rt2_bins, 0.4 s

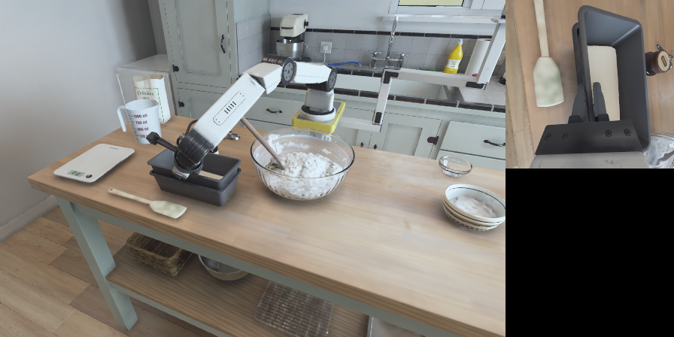R 662 -246 98, -37 -59 -72, -89 0 45, 10. Camera 1194 214 542, -76 -35 -54, -40 91 -2

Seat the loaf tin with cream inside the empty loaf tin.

0 128 128 125 128 126 128 255
